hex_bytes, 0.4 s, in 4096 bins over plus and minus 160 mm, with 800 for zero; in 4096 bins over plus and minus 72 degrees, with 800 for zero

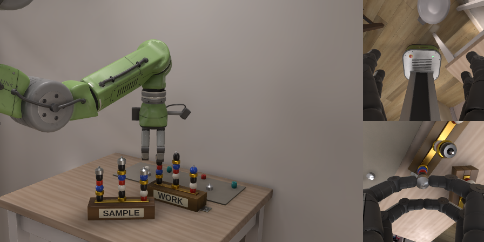R -63 334 970, 0 100 0, 6 0 -100, 12, tips 18 -15 130, 18 14 130, -18 6 126, -18 -7 126. L -561 266 1033, 0 100 0, 98 0 18, 126, tips 18 74 147, 18 -74 147, -18 -74 147, -18 74 147. Base. Camera 1253, 1 23 97, 100 -3 0

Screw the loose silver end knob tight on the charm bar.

84775A8067FB7F9D47FFF8007AD83280087684A800871844800790844800800800800800800000800800800800800800800800800800800800800800800
